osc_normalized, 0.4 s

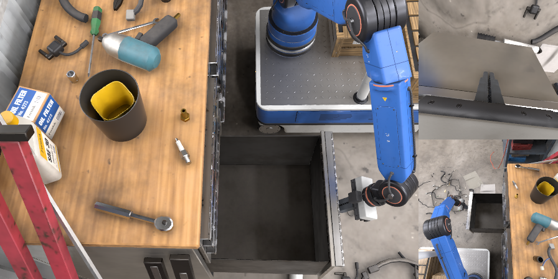R 171 715 213, 54 1 -84, 0 100 1, 4. Camera 447 1125 1658, 9 -42 -90, -100 -4 -8

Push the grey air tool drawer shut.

[0.282, -0.001, -0.001, 0.000, 0.000, -0.001, 0.89]
